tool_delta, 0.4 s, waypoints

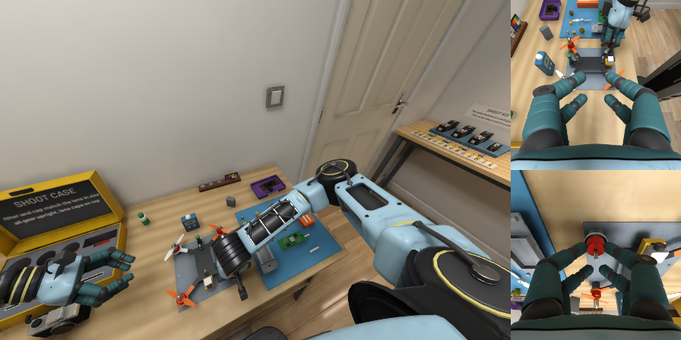R -73 605 204, -10 97 20, -90 -1 -43, 20, tips 19 -19 131, 19 18 131, -19 12 129, -19 -11 129. L -319 467 143, 72 62 32, 41 0 -91, 26, tips 19 21 131, 19 -21 131, -19 -21 131, -19 21 131. Base. Camera 1455, 0 67 75, 100 0 0

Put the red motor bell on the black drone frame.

R500500499500500500509t500494500i500506500m500507501r500493501 L500500500500500501499t500500500i500500500m500499500r500501500 B501500500
